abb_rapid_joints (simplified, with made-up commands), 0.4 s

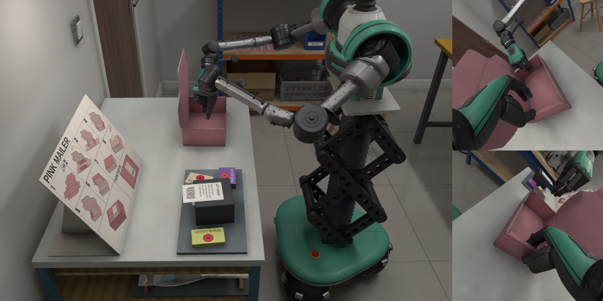R joints 52 32 -48 74 85 -70 -65, 544 -113 44, 9 4 -100, 7 100 4, 3, tips 15 39 123, 22 57 124, 6 58 123, -11 44 56, -22 42 51. L joints 56 35 -44 84 85 -78 -55, 538 116 138, 11 -4 -99, -8 100 -5, 26, tips 15 -27 124, 23 -67 125, 6 -68 125, -10 -42 60, -22 -40 54. Torso joints 306. Base. Camera 480 1403 901, 0 -81 -58, -100 0 0
T_ROB_R: MoveAbsJ [51.9,31.8,-48.1,73.9,84.9,-70.5,-64.5], v10, fine, tool0;
T_ROB_R: g_MoveTo 3.2;
T_ROB_R: Set_thumb [14.8,39.4,122.5];
T_ROB_R: Set_index [22.5,57.1,123.9];
T_ROB_R: Set_middle [5.5,58.1,123.1];
T_ROB_R: Set_ring [-10.7,43.6,55.7];
T_ROB_R: Set_little [-22.4,42.3,50.6];
T_ROB_L: MoveAbsJ [56.0,35.4,-43.5,84.0,85.4,-77.6,-54.9], v10, fine, tool0;
T_ROB_L: g_MoveTo 25.7;
T_ROB_L: Set_thumb [14.7,-26.5,123.8];
T_ROB_L: Set_index [23.2,-66.9,125.2];
T_ROB_L: Set_middle [5.7,-67.5,125.2];
T_ROB_L: Set_ring [-10.5,-41.7,59.6];
T_ROB_L: Set_little [-22.0,-40.1,53.7];
Set_torso [306.1];
Set_base [0.0,0.0,0.0];

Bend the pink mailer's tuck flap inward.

T_ROB_R: MoveAbsJ [51.5,30.8,-48.7,71.8,84.8,-70.1,-65.4], v30, fine, tool0;
T_ROB_R: g_MoveTo 0.3;
T_ROB_R: Set_thumb [20.0,70.4,106.2];
T_ROB_R: Set_index [20.5,43.0,118.2];
T_ROB_R: Set_middle [5.1,44.4,116.6];
T_ROB_R: Set_ring [-10.8,43.5,55.9];
T_ROB_R: Set_little [-22.1,42.3,50.7];
T_ROB_L: MoveAbsJ [54.8,38.0,-40.4,95.2,77.8,-69.2,-34.5], v150, fine, tool0;
T_ROB_L: g_MoveTo 28.6;
T_ROB_L: Set_thumb [14.6,-24.6,123.9];
T_ROB_L: Set_index [24.2,-68.9,125.2];
T_ROB_L: Set_middle [6.0,-68.9,125.2];
T_ROB_L: Set_ring [-9.6,-39.4,64.6];
T_ROB_L: Set_little [-21.5,-39.2,59.4];
Set_base [0.2,0.1,0.0];
